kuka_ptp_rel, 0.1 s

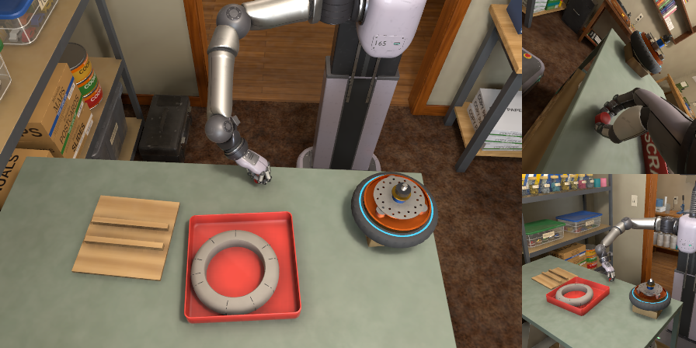R joints 90 76 65 79 -44 -58 -89, 449 -349 14, 0 0 -100, 32 95 0, 14, tips 13 25 104, 20 52 105, 5 52 105, -9 34 51. Torso joints 829. Base. Camera 1128 -301 984, -58 -3 -81, -5 100 0

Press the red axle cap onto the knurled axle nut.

PTP_REL {A1 0.19, A2 -0.15, A3 0.02, A4 0.22, A5 -0.17, A6 0.09, A7 0.45}
GRIP(0.0)
